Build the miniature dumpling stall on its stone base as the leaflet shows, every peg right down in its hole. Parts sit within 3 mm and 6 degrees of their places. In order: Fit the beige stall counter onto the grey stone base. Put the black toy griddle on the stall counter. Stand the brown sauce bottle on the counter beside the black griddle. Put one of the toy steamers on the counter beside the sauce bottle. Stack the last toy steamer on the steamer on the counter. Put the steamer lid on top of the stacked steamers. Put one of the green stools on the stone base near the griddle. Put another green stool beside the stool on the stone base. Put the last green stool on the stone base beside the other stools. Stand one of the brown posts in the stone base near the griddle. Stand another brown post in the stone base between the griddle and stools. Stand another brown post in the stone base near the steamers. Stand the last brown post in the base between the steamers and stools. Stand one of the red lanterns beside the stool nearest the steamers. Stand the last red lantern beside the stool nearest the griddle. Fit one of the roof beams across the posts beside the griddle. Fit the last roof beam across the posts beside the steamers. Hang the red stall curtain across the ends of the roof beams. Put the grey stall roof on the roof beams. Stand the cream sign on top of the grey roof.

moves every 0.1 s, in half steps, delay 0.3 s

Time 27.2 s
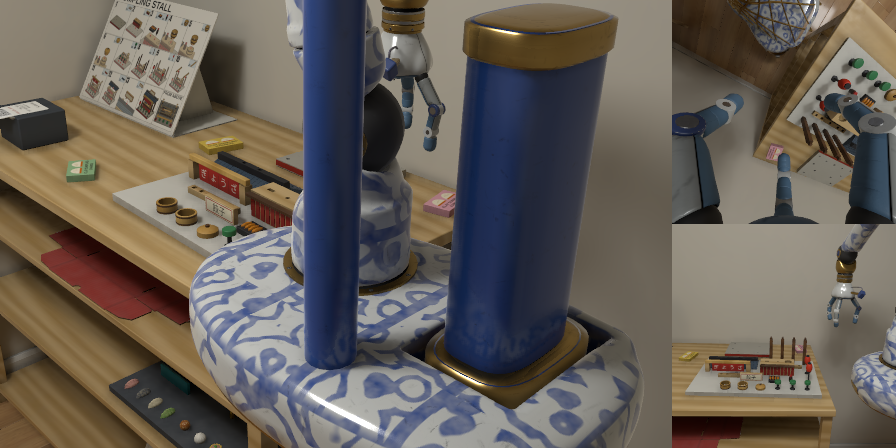C526 R520599541500600500429500571100t500442647i550529647m449529647e485492482

B501497500
B501495499
B501495500
B500497500
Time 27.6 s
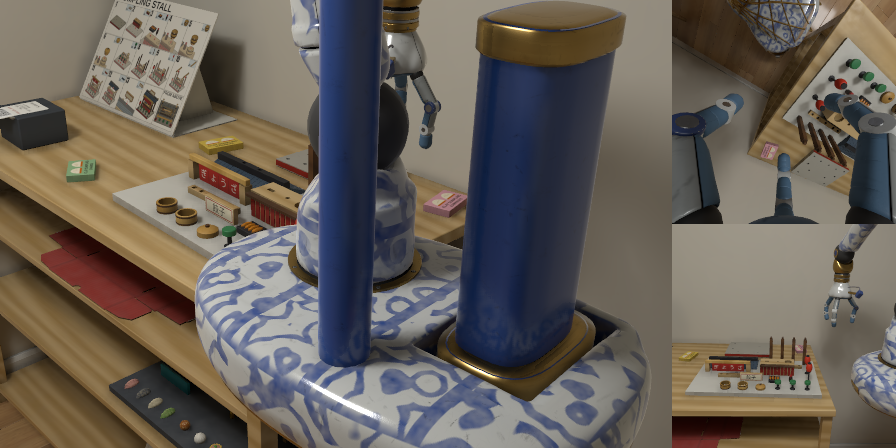C526 R519599542500600500428500569100t500442647i550529647m449529647e486492483

hold
hold
hold
hold
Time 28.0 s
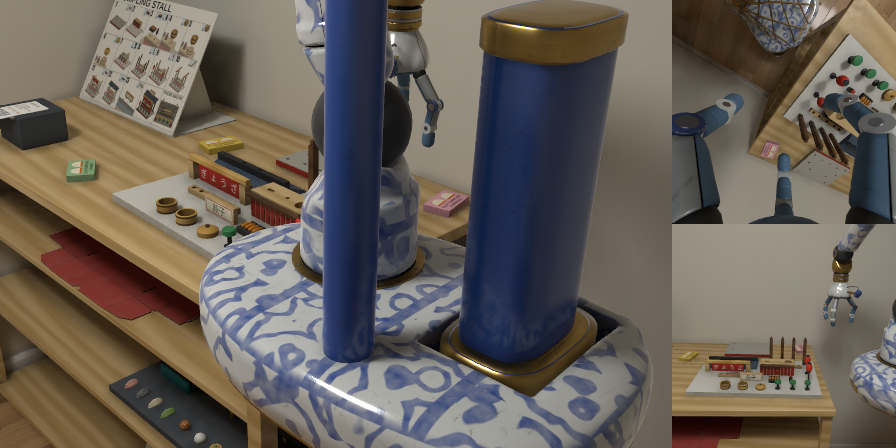C526 R520599544500600500428500569100t500442647i550529647m449529647e487492484

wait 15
B499497499
B497489496
B493478493
B491470490
